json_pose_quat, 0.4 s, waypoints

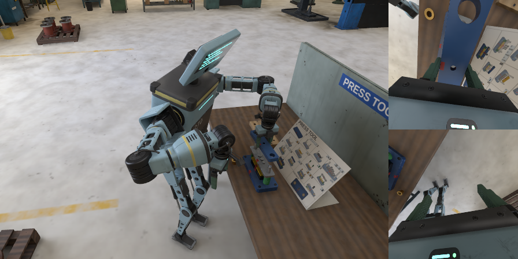R 346 -350 314, 0 0 -100, 0 -100 0, 110. L 435 63 213, 0 0 -100, 76 65 0, 56. Base. Camera 583 -1029 1087, -37 71 -60, 89 46 0
{"right": {"position": [0.346, -0.350, 0.314], "rotation": [0.002, -1.000, 0.000, -0.001], "gripper": 0.110}, "left": {"position": [0.435, 0.063, 0.213], "rotation": [0.001, 0.419, 0.908, 0.002], "gripper": 0.056}, "base": [0.000, 0.000, 0.000]}

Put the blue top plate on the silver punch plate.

{"right": {"position": [0.345, -0.350, 0.314]}, "left": {"position": [0.443, 0.048, 0.186], "rotation": [0.003, 0.448, 0.894, 0.003], "gripper": 0.046}}
